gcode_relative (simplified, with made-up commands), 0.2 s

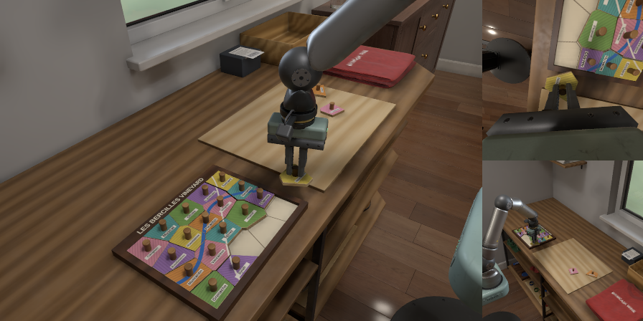R 466 187 81, 0 -1 -100, 94 33 0, 13. Camera 175 723 555, 51 -62 -60, -79 -61 -4

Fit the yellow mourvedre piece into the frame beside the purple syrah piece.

G91 G1 X-0.4 Y51.2 Z0.2 A0.2 B0.1 C0.8 S0.0
